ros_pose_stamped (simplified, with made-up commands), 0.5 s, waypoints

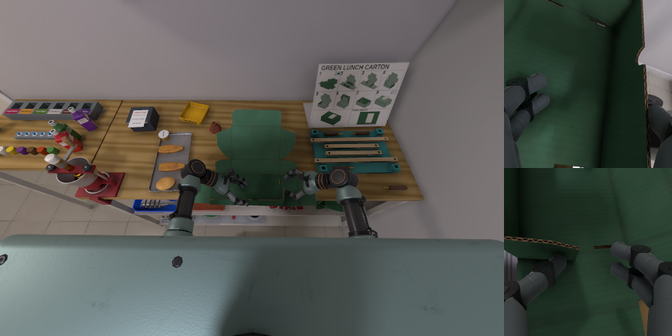R 413 -152 49, 22 62 -75, 97 -12 19, 46, tips 0 -31 146, 12 31 147, -12 32 147. L 377 36 40, -11 -76 -64, -94 -12 31, 83, tips 0 52 146, 12 -50 147, -12 -49 147. Base. Head 1 62. Camera 113 2 760, 47 0 -88, 1 -100 0
right_pose: {position: {x: 0.4131, y: -0.1520, z: 0.0494}, orientation: {x: -0.677, y: -0.647, z: -0.314, w: 0.156}}
right_gripper: {position: 0.0458}
right_thumb: {thumb_x: 0.0000, thumb_y: -0.0314, thumb_z: 0.1456}
right_index: {index_x: 0.0115, index_y: 0.0312, index_z: 0.1468}
right_middle: {middle_x: -0.0115, middle_y: 0.0316, middle_z: 0.1468}
left_pose: {position: {x: 0.3768, y: 0.0358, z: 0.0403}, orientation: {x: 0.719, y: -0.550, z: 0.207, w: 0.372}}
left_gripper: {position: 0.0835}
left_thumb: {thumb_x: 0.0000, thumb_y: 0.0515, thumb_z: 0.1458}
left_index: {index_x: 0.0115, index_y: -0.0496, index_z: 0.1465}
left_middle: {middle_x: -0.0115, middle_y: -0.0486, middle_z: 0.1465}
base: {forward: 0.0000, left: 0.0000, turn_left: 0.000}
head: {pan: 0.010, tilt: 1.080}

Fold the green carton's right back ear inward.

right_pose: {position: {x: 0.4466, y: -0.2205, z: 0.0473}, orientation: {x: -0.697, y: -0.629, z: -0.300, w: 0.170}}
right_gripper: {position: 0.0473}
right_thumb: {thumb_x: 0.0000, thumb_y: -0.0329, thumb_z: 0.1456}
right_index: {index_x: 0.0115, index_y: 0.0316, index_z: 0.1469}
right_middle: {middle_x: -0.0115, middle_y: 0.0319, middle_z: 0.1469}
left_pose: {position: {x: 0.3722, y: 0.0352, z: 0.0288}, orientation: {x: 0.723, y: -0.545, z: 0.191, w: 0.380}}
left_gripper: {position: 0.0857}
left_thumb: {thumb_x: 0.0000, thumb_y: 0.0471, thumb_z: 0.1454}
left_index: {index_x: 0.0115, index_y: -0.0499, index_z: 0.1465}
left_middle: {middle_x: -0.0115, middle_y: -0.0605, middle_z: 0.1465}
base: {forward: -0.0001, left: 0.0000, turn_left: 0.000}
